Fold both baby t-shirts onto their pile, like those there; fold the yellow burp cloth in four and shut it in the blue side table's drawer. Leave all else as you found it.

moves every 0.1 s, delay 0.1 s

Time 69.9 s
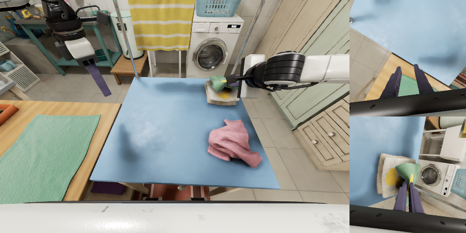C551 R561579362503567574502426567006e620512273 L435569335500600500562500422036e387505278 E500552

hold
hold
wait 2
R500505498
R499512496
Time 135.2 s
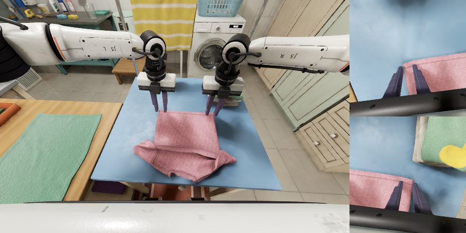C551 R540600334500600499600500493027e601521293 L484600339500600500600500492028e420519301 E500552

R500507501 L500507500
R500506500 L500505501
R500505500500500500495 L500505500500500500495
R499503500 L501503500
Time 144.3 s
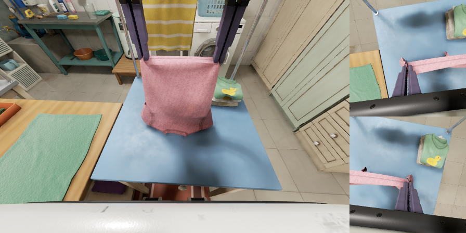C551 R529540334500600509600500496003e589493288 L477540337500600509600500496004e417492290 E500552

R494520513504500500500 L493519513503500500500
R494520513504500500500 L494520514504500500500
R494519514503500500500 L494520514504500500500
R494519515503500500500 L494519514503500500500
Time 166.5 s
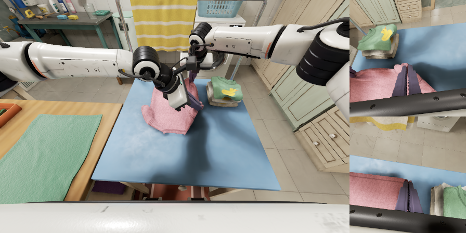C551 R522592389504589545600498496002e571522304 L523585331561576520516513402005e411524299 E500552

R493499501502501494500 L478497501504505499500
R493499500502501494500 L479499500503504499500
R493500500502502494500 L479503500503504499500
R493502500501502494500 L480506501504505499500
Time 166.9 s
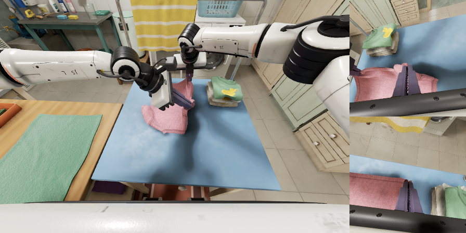C551 R519592389513587547599489494002e563521305 L513583331564574521510519402004e400526294 E500552

R494504500501501494500 L481508501504505498500
R494505500502501494500 L482510501504505498500
R494506500502501494500 L484512500504505499500
R494507500502501494500 L486515500504505499500
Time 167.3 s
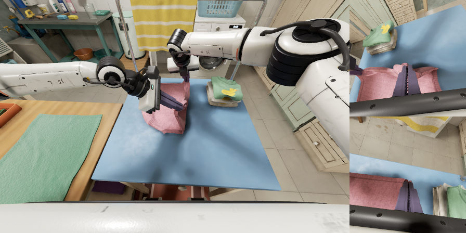C551 R516594389522584549598480491002e555522305 L505587332568571520503525403004e391531288 E500552

R495508501502502494500 L489517501504505499500
R496509500501502494500 L491518501504505499500
R497510500501501495500 L494519500504505499500
R498510500502501495500 L496519500503504499500
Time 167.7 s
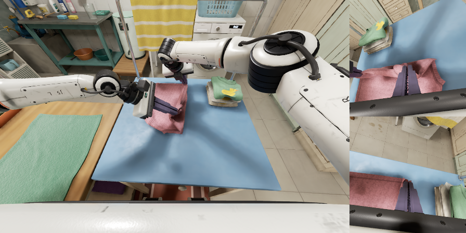C551 R514597389530581550595472489002e546526304 L500595332571568519496531405004e387537284 E500552

R498510500502501494500 L498512500502502499500e498505498
R498510500502501494500 Le498499499
R499506500
hold
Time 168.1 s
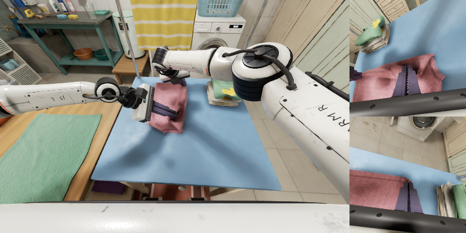C551 R513601389537577552593465486002e540530303 L499598332572567519494533406004e386539283 E500552

hold
hold
hold
R502494500499500502500 L503490500498498501500
R503488500498499505500 L506480500496496501500
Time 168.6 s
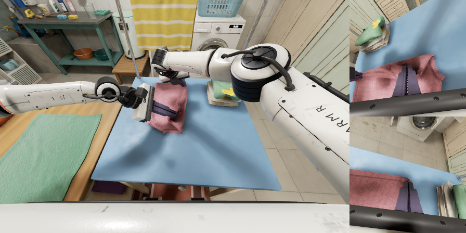C551 R513601389537577552593465486002e539530303 L499598332572567519494533406004e386539283 E500552

R504486500498498507500 L509477500496495502500
R504487500498498506500 L511479500496495502500
R505489500498499506500 L514481499496495502500
R506490500498499506500 L516482499496495501500
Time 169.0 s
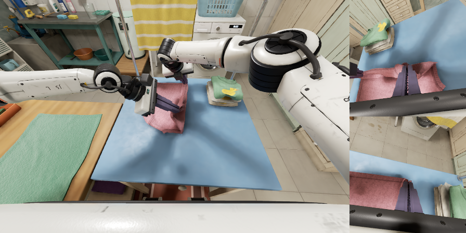C551 R514595389529581551596473489002e547525304 L503589332569570520500527404004e389533286 E500552

R507491500498499507500 L519485499496495501500
R508492500498499507500 L520488499496495502500e518485512
R508495500498498506500 L521491499496495502500e520485512
R508497500499498506500 L522494499496495501500e522489512
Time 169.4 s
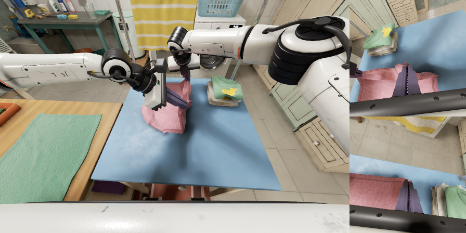C551 R517591389520585549598482491002e557521305 L511582331565573520507521403004e397526291 E500552

R509498500499499507500 L523498499496495501500
R509500500498499507500 L523501499496495501500
R509503500498498506500 L523504499496495501500
R508505500498498506500 L523507499496494502500
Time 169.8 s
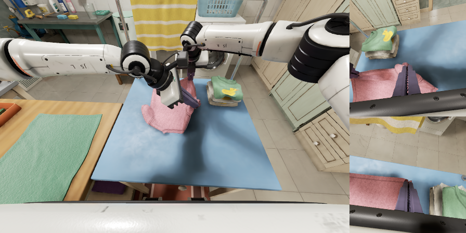C551 R521591389510588547599492494002e566520304 L521581331562576520514515402004e407523297 E500552

R508506499498498507500 L522510499495494502500
R508508499499498507500 L520513499495495501500
R507510500499499507500 L518517499496495501500
R505511500498499506500 L516519499496495502500
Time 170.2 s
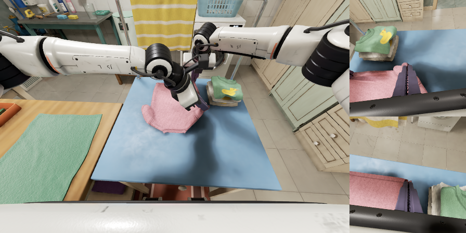C551 R525593389500589545600502497002e575522303 L531586330559579520522508403004e419523301 E500552

R505512500498498506500 L514520499496495502500
R505514500498498506500 L512521499496495501500e520506504
R504514500499499507500 L510523499496495501500
R503513500499499506500 L507522499496495501500
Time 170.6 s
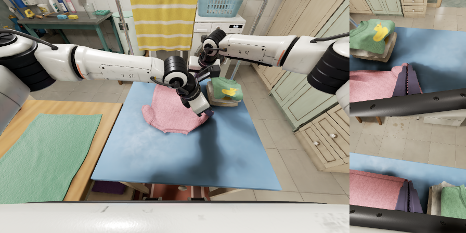C551 R527599389490590542599511499002e580527303 L537595330555581519529503404004e428526303 E500552

R501508500499499504500 L503513500
L500504500
hold
hold
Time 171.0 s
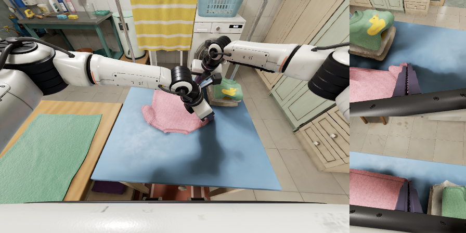C551 R528602389484590541599517500002e583530302 L539601330553583519533500406004e431528304 E500552

hold
hold
L500500500500499501500
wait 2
R500501500500500500510 L501501500499500500510
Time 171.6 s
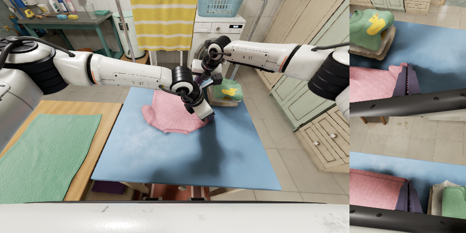C551 R528602389485590541599517500002e583530302 L539601330552583519534500406004e432528304 E500552

R500502500500500500513 L501501500499500499513
R501502500 L501502500
R501502500500500500508 L500502500500500500510
hold
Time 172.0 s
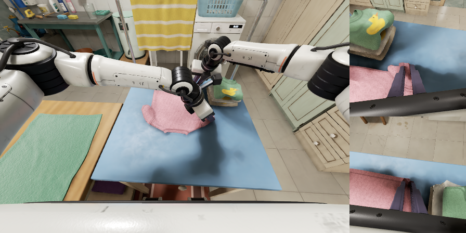C551 R528603389484590541599517500015e583530302 L540601330553583518534499406017e432529304 E500552

R501502500500500500505 L501501501500500500505
hold
R502503500 L501500500
R502502500 L500499500
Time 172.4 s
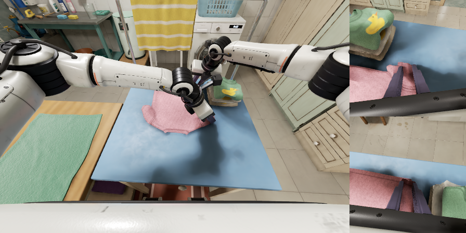C551 R528602389484590541599517500025e583530302 L540602330553583518534499406027e432529304 E500552

R502500499 L499497500
R502492497 L495489500
R501483496 L492480498
R500477495 L490477497
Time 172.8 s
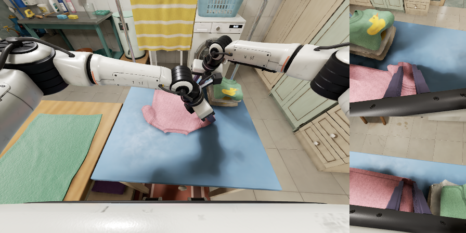C551 R529601388485590541599517500025e584529301 L539600330553583518534499406027e431528304 E500552

R500479495 L489479498
R500488498 L494488499
R500496499 L498496500
hold
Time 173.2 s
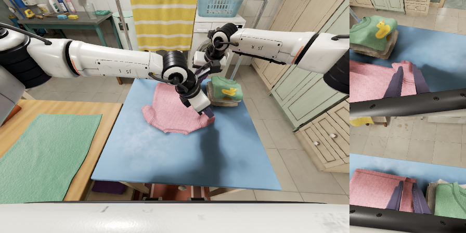C551 R529593387484590541599517500025e586525301 L535591329553583519534499406027e426523303 E500552

R500500500
R500500499 L498500500500499501500
R501496496498500499500 L489497502497495502500
R502491492497500498503 L479494503494490503500
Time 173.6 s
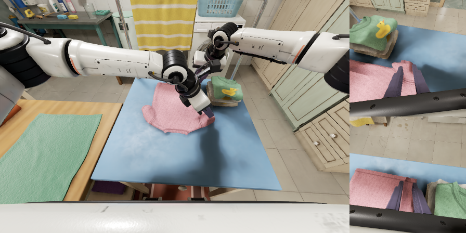C551 R529593386484590541599517500025e586525301 L535591329552583519535499406027e426523303 E500552

R502488489496500498500 L473493504493488504500
R503488488496500498500 L473493504492488505500e488487495
R503489489496500499500 L473493505492488505500
R502490489496500499500e500489498 L473492505492488504503
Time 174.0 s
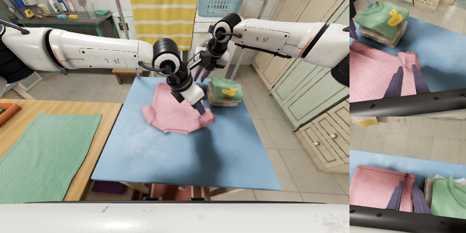C551 R530588382487592536599514499025e587521300 L524588331545588518550492414027e421519301 E500552

R502489490496500498500e499489498 L473492505492488504500
R502489489496500498500 L474493504492488505500
R503491488496500498500 L474493504493488505500
R504493486496500498500 L473493505493488504500
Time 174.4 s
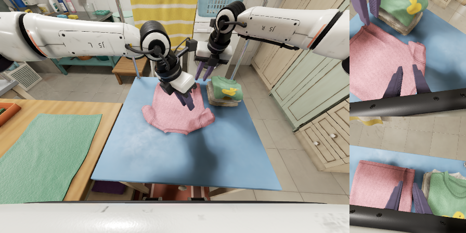C551 R531583377489594531599512499028e587517299 L512585333536592514566486426030e417515299 E500552

R504496483496500498500 L473494505492488504500
R504500480495500498500 L473496504492488505500
R505504478494500498500 L473499504494488505500
R505505477494500499503 L473502504496488505500
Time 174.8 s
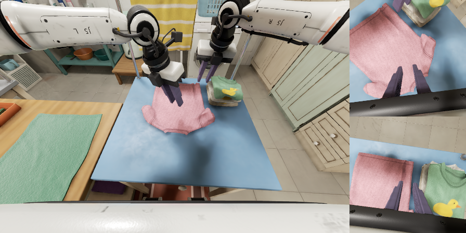C551 R533581370492597525600509498028e589515298 L500582334527596509579483442030e413513297 E500552

R505506476495501499500 L472504505497488506500
R505506476495500498500 L472505505497488506500
R505506476494500498500 L472506504496488505500
R504505476494500498500 L472506504496488505503
